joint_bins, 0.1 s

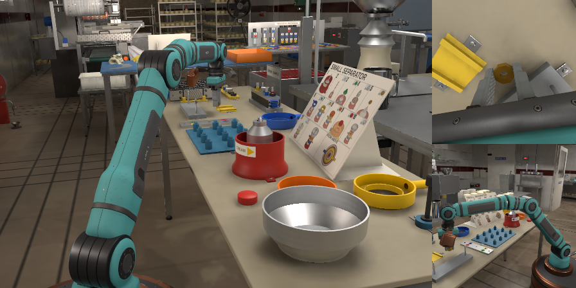R joints -37 38 56 0 85 -88, 825 576 45, 0 0 -100, -82 -57 0, 29. Camera -234 -986 445, 53 79 -30, 83 -56 -3

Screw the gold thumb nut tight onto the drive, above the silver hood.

129 125 126 128 133 125 43
